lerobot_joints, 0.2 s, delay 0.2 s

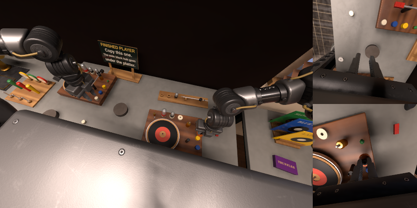R joints 83 23 -119 128 -68 -24 8, 340 -183 127, -1 0 -100, 5 -100 0, 14. L joints 108 72 -119 133 -78 -4 53, 346 429 252, 0 0 -100, 99 -11 0, 26. Torso joints 874. Base. Camera 114 16 752, 47 12 -87, 25 -97 0
{"right_j1.pos": 82.8, "right_j2.pos": 23.4, "right_j3.pos": -119.1, "right_j4.pos": 127.7, "right_j5.pos": -67.7, "right_j6.pos": -23.7, "right_j7.pos": 8.4, "right_grip.pos": 13, "left_j1.pos": 108.3, "left_j2.pos": 71.9, "left_j3.pos": -119.2, "left_j4.pos": 133.0, "left_j5.pos": -77.8, "left_j6.pos": -3.9, "left_j7.pos": 52.7, "left_grip.pos": 24, "t1.pos": 874.0, "forward.pos": 0.0, "left.pos": 0.0, "turn_left.pos": 0.0}

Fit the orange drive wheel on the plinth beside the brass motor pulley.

{"right_j1.pos": 84.9, "right_j2.pos": 4.2, "right_j3.pos": -112.9, "right_j4.pos": 116.3, "right_j5.pos": -71.1, "right_j6.pos": -14.2, "right_j7.pos": 5.5, "right_grip.pos": 0, "left_j1.pos": 108.4, "left_j2.pos": 72.1, "left_j3.pos": -119.2, "left_j4.pos": 133.0, "left_j5.pos": -77.8, "left_j6.pos": -3.8, "left_j7.pos": 52.5, "left_grip.pos": 24, "t1.pos": 873.7, "forward.pos": 0.0, "left.pos": 0.0, "turn_left.pos": 0.0}
